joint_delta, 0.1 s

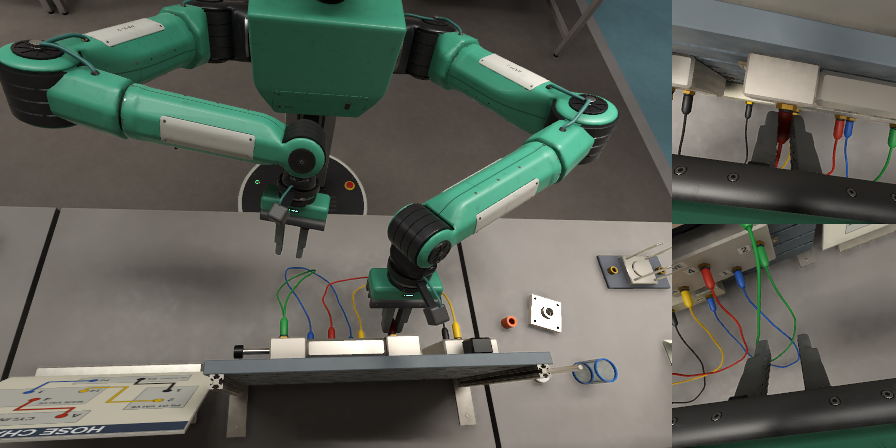R joints 114 27 -99 112 -95 86 -86, 560 -66 280, 43 -8 -90, -17 -98 0, 28. L joints 112 28 -103 90 -93 76 -117, 701 117 280, 42 1 -91, 0 -100 0, 13. Torso joints 588. Base. Camera 828 -72 939, -44 13 -89, 3 99 13

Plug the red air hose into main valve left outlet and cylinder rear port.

R500501500503499500503500 L508506494514506494509487 T501 B500500500
